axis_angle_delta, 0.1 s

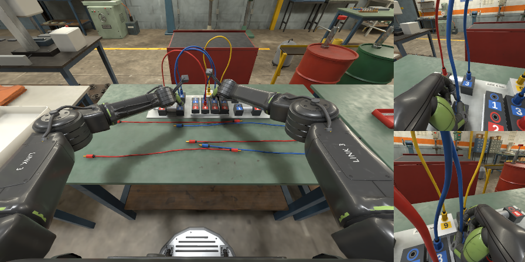R 754 -87 64, 37 42 -83, 81 -58 8, 0, tips 21 39 103, 21 57 105, 7 44 65, -10 40 58, -21 40 53. L 698 84 66, 37 -42 -83, -82 -57 -7, 0, tips 20 -37 104, 19 -57 106, 7 -44 64, -10 -41 57, -22 -41 52. Base. Head 0 49. Camera 94 1 527, 66 0 -75, 0 -100 0

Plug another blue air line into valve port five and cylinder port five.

right position: 0.2 -0.2 -0.1; rotation: 0.73 0.68 0.00 0.7; thumb: -0.3 -0.1 0.1; index: -0.1 -0.2 0.0; middle: 0.0 0.0 0.4; ring: 0.0 -0.1 0.3; little: 0.1 -0.1 0.2
left position: 0.1 0.1 -0.2; rotation: -0.50 0.86 0.04 0.4; thumb: -0.2 0.0 0.0; index: 0.0 0.1 0.0; middle: 0.0 0.0 0.4; ring: 0.0 0.0 0.3; little: 0.1 0.1 0.3
base: 0.0 0.0 0.0
